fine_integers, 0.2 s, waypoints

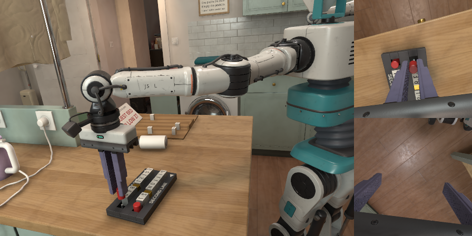R 374 -343 174, 0 0 -100, 0 100 0, 128. L 20 823 75, 0 -1 -100, 77 64 0, 17. Base. Camera -518 904 433, 85 -41 -34, -46 -89 -8
37390,-34277,17411,7,31414,7,12800,1994,82306,7493,13328,28424,-74,1682,0,0,0

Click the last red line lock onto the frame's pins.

37372,-34291,17404,7,31418,-1,12800,2175,82432,7397,13368,28429,-12,9,0,-3,2
